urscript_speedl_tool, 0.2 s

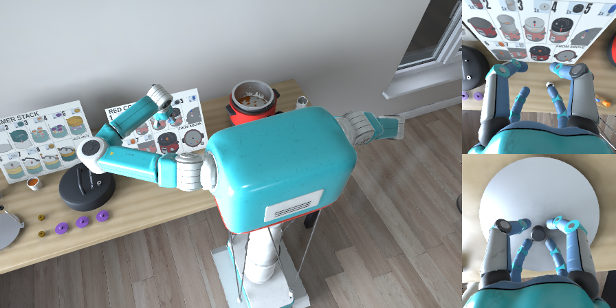R 358 1331 1026, -6 98 17, 81 15 -56, 38, tips 0 -26 123, 25 0 123, 0 26 123, -26 0 123. L -286 1035 953, -16 91 39, 43 -29 86, 50, tips 0 32 123, 32 0 123, 0 -32 123, -31 0 123. Base. Camera 1356, -1 80 59, 100 1 0

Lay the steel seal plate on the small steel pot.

speedl(in_tool([0.000, 0.000, 0.000, 0.00, 0.00, 0.00]), a=5) # right
rq_move(178) # right
set_thumb([0.000, 0.000, 0.000]) # right
set_index([0.000, 0.000, 0.000]) # right
set_middle([0.000, 0.000, 0.000]) # right
set_ring([0.000, 0.000, 0.000]) # right
speedl(in_tool([0.000, 0.000, 0.000, 0.00, 0.00, 0.00]), a=5) # left
rq_move(153) # left
set_thumb([0.000, 0.000, 0.000]) # left
set_index([0.000, 0.000, 0.000]) # left
set_middle([0.000, 0.000, 0.000]) # left
set_ring([0.000, 0.000, 0.000]) # left
set_base([0.000, 0.000, 0.00])
